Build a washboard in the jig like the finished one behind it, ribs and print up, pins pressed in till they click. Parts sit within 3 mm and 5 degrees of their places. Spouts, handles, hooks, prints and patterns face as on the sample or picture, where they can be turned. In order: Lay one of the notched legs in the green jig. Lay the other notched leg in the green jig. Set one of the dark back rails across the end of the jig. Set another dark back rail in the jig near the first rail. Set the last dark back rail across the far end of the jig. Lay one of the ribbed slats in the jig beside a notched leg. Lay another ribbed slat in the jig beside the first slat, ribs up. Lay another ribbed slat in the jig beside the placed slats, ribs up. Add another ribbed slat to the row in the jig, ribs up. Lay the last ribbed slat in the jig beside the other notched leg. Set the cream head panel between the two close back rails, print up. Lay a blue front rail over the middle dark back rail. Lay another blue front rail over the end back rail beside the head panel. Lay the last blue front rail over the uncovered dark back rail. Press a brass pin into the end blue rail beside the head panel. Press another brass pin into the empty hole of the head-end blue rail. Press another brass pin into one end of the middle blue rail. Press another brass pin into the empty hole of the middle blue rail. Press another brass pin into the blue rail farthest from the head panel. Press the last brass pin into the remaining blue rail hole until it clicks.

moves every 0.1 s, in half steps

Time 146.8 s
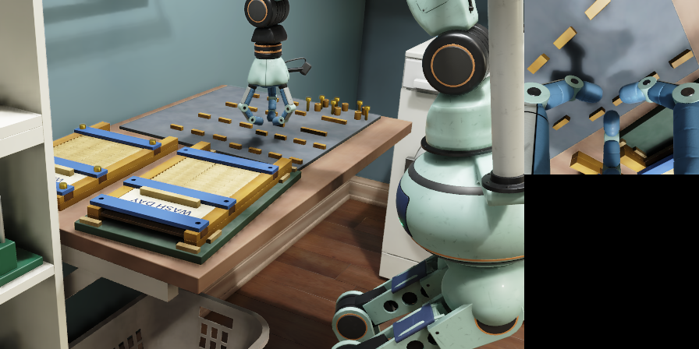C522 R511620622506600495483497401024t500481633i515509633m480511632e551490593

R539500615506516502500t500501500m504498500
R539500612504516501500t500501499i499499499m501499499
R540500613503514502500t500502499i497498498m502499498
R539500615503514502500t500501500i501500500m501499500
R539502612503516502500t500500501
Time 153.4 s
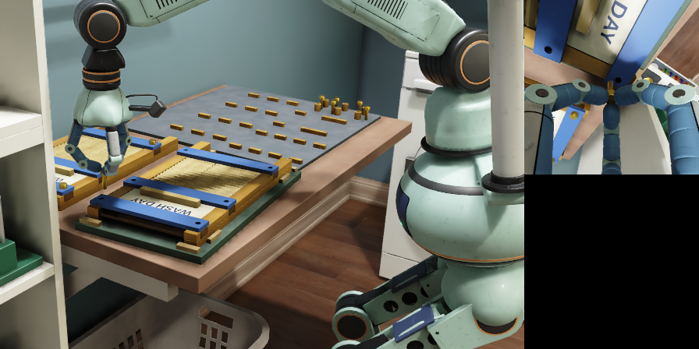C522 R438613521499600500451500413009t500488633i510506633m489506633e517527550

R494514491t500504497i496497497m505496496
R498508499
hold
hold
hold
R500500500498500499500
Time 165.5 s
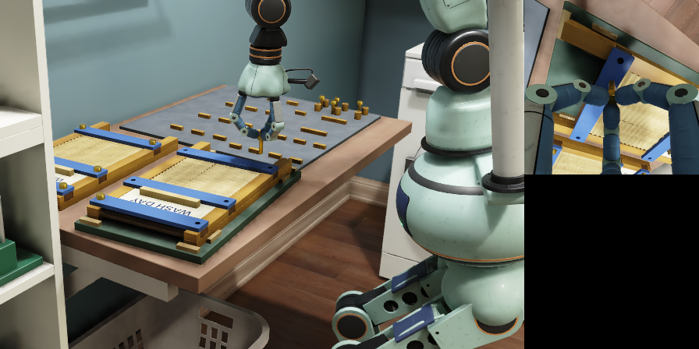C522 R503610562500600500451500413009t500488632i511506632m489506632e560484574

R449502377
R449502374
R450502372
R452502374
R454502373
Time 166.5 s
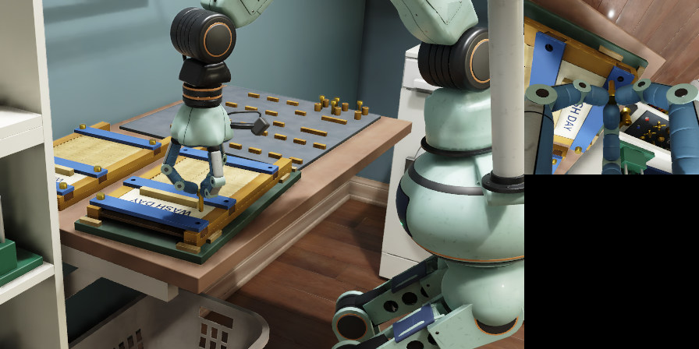C522 R481613501500600500451500413009t500488632i511506632m489506632e537503546

R496514488
R498508499
R500504500
Rt500502499i495498497m505499496
hold
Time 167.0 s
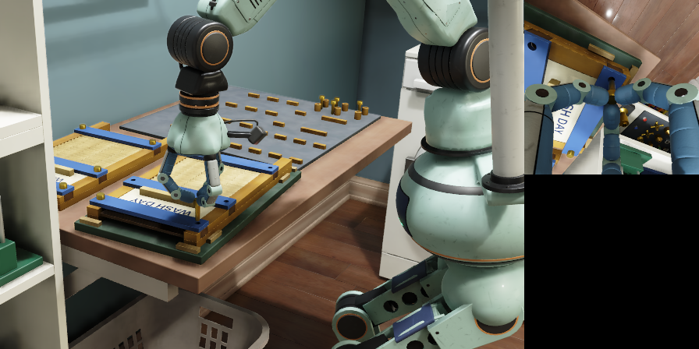C522 R480615500500600499451499413009t500488632i511506632m489506632e536504545

hold
R500502500
R500506500503500500500
R500514500
R500518500
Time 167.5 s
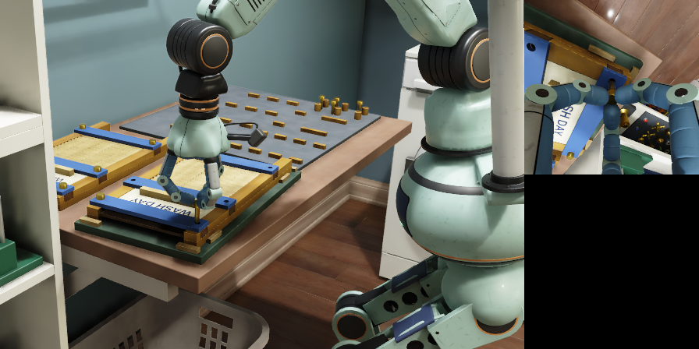C522 R480616500500600500451500413009t500488632i511506632m489506632e536505544

R500514500
R500510500
R500508500i496497497m503497498
Rt500503498m504497498
Rt500504497i495496496m504496497
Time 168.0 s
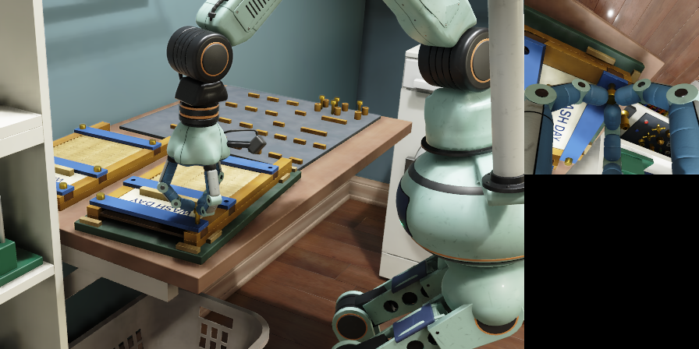C522 R480619500500600500451500413009t500487632i511506632m490507631e535506544

Rt500505497i494496496m505496497
Rt500506496i492495494m507495495
R502514501t500511493i487492490m512492491
R502524501t500514491i484490486m516490487
R500532500t500514491
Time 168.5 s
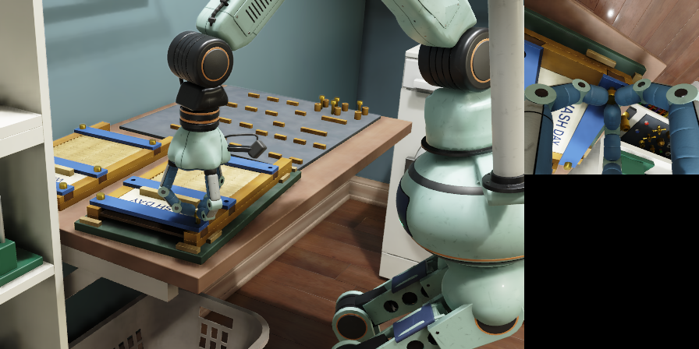C522 R480621500500600500451500413009t500487632i511506631m490507631e534507543

R500534500
R500540500t500514490i483490485m516489486
R500542500
R502530501
R502528501i482489486m517489486
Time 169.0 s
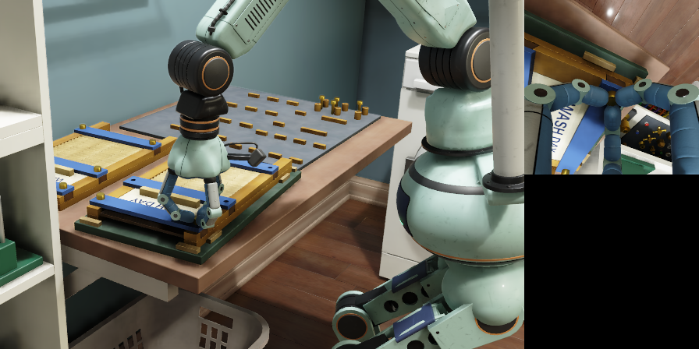C522 R480624500500600499451499413010t500487631i511507630m490507630e533509542

R502518501i482489486
R502508501
R502500501
R502494501
R500494500
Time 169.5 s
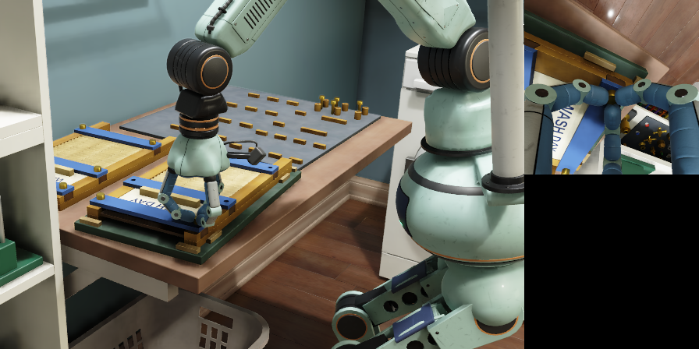C522 R480623500500600500451500413009t500488632i511506632m490507632e534508543

hold
hold
R500510500t500512491i484491487m515490487
R502518501t500509494i488493491m512493491
R502510501t500503498i495497497m504497497
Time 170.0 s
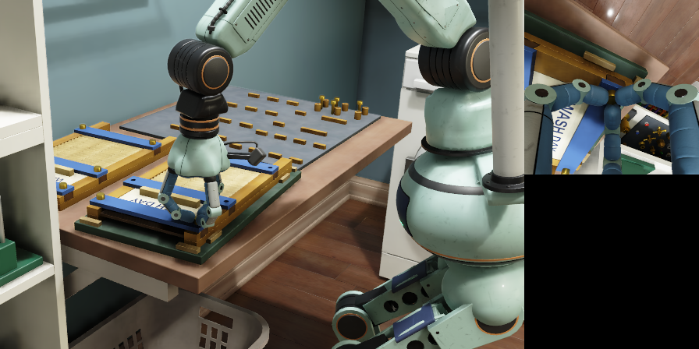C522 R480623500500600500451500413009t500488632i511506632m490507631e533508543

R502502501t500499500i501500500m499500500
R502500501t500496500i503501500m497501500
R502498501
R499488502
R501478506t500497501i503502501m497502501
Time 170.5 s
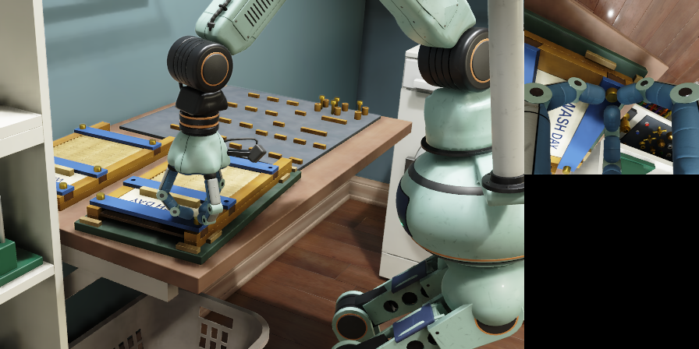C522 R480622500500600500451500413015t500484632i513507632m487508631e534508543

R511474530
R523478558t500498500
R534486587m498500501
R544492609
R548496616
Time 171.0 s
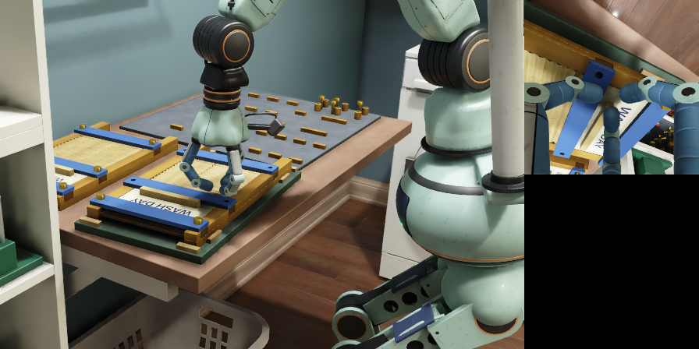C522 R489617521500600499451499413020t500482632i515509632m484509633e541497554

R549498619
R549500619
R549500619
R550500618
R552500621
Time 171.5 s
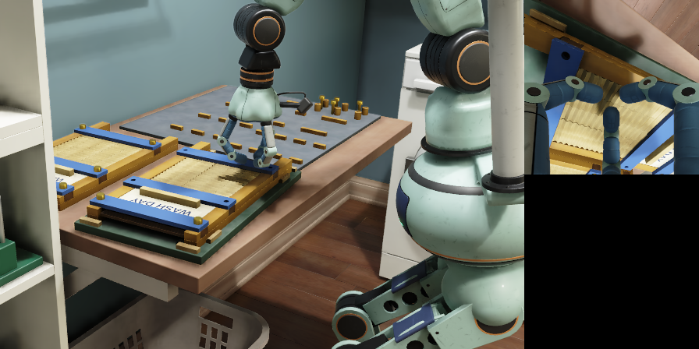C522 R503618554500600499451499413020t500482632i515509632m484509633e552488569

R551500619
R551500619
R550498618
R551498619
R551500619
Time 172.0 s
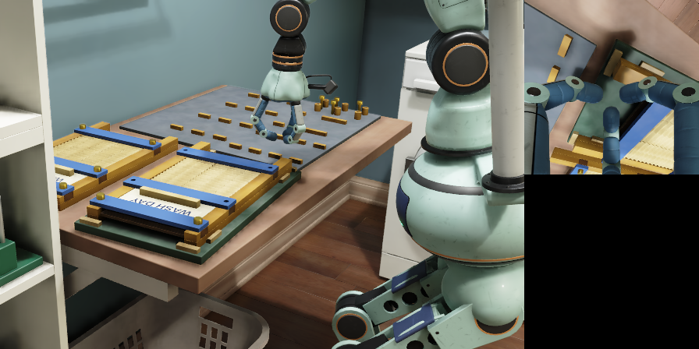C522 R517617586500600499451499413020t500482632i515509632m484509633e563482579

R553500617
R554500618
R553500617
R554502618
R556502622
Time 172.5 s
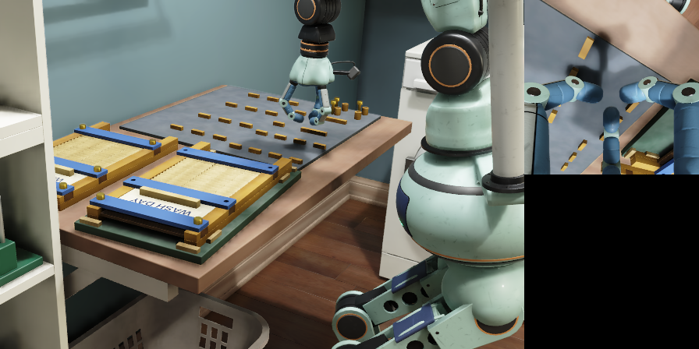C522 R532617618499600498451498413020t500482632i515509632m484509633e567482586

R556500619
R556500619
R555500617
R557502618
R557502620
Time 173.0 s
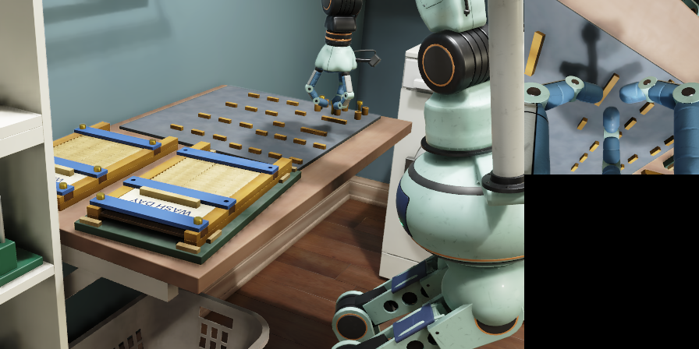C522 R548617649499600499451498413020t500482632i515509632m484509633e566485600

R557502618
R556502615
R558502616
R556504615
R552508604
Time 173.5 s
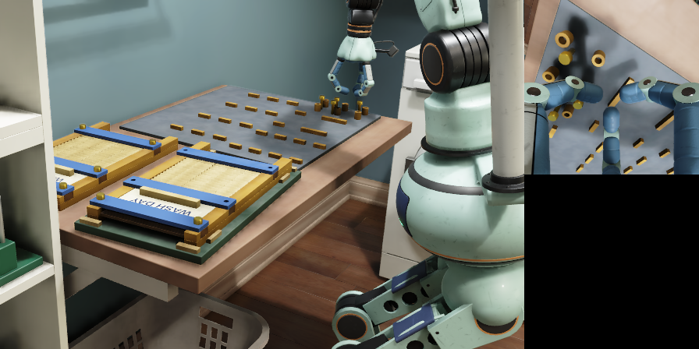C522 R562618677499600499451498413020t500482632i515509632m484509633e569492619

R541518585
R528526558
R514524529
R506516509
hold
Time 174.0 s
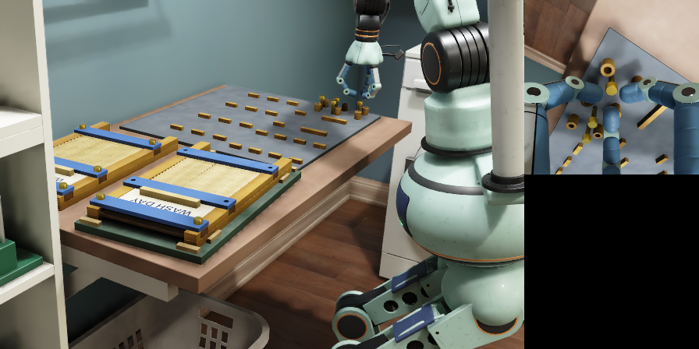C522 R569623691499600499451499413020t500482632i515509632m484509633e572499630

R498502499
hold
hold
R499508502
R499516502
